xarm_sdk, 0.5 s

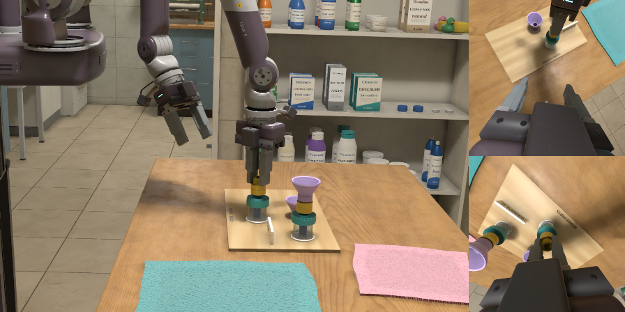R 471 -259 104, 0 0 -100, -70 72 0, 21. L 348 -121 163, 37 -41 -83, -73 -68 1, 73. Base. Camera 190 -1588 538, 16 95 -27, 99 -16 3
right.set_servo_cartesian([471.4, -258.7, 104.1, -179.8, 0.1, -135.8])
right.set_gripper_position(187)
left.set_servo_cartesian([348.1, -120.8, 163.0, 179.7, -33.5, -46.7])
left.set_gripper_position(663)
base.move(0.0, 0.0, 0.0)

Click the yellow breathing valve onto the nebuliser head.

right.set_servo_cartesian([470.1, -257.8, 87.2, -180.2, -0.2, -135.3])
right.set_gripper_position(98)
left.set_servo_cartesian([348.3, -120.8, 162.9, 179.6, -33.5, -46.7])
base.move(-0.1, -0.2, 0.0)
